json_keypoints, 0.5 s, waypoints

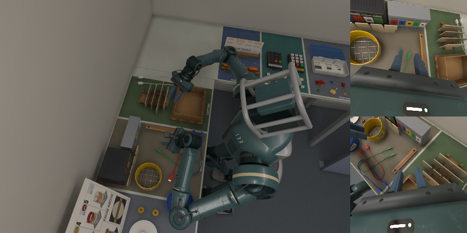R 427 -200 188, 39 51 -77, 80 -61 0, 30. L 424 35 164, 57 -28 -77, -29 -95 12, 30. Base. Camera 354 508 1221, 4 -50 -87, -99 -15 4
{"right": {"points": [380.3, -261.3, 279.9, 406.9, -185.1, 187.7, 446.5, -215.3, 187.6]}, "left": {"points": [355.8, 68.2, 256.7, 417.1, 11.4, 167.0, 431.8, 58.7, 161.0]}, "base": [0.0, 0.0, 0.000]}

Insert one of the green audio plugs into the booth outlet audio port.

{"right": {"points": [381.0, -260.6, 279.7, 407.6, -184.3, 187.5, 447.2, -214.5, 187.4]}, "left": {"points": [330.7, 22.8, 213.0, 409.6, -7.3, 124.1, 413.1, 42.4, 124.4]}, "base": [-0.1, -0.1, 0.000]}
